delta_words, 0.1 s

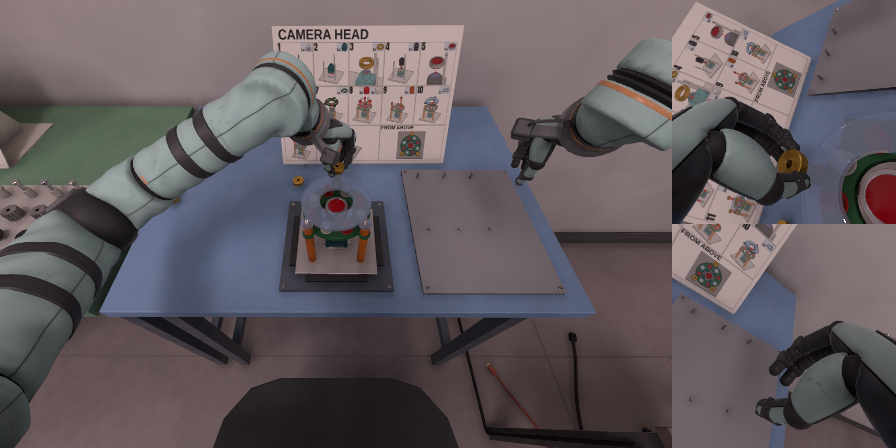R 286 306 317, 0 100 0, 35 0 94, 23, tips 13 22 105, 20 57 105, 5 57 105. L 2 360 381, 0 100 0, -61 0 -79, 17, tips 13 -24 104, 20 -54 105, 4 -54 105. Base. Head 0 48. Camera 509, 0 82 58, 100 0 0

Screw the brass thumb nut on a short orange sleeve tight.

R right 0t500500500i500501500m500501500 L right 0 cw 8 close 15t504470487i498516494m500516493 B500500500 E500500
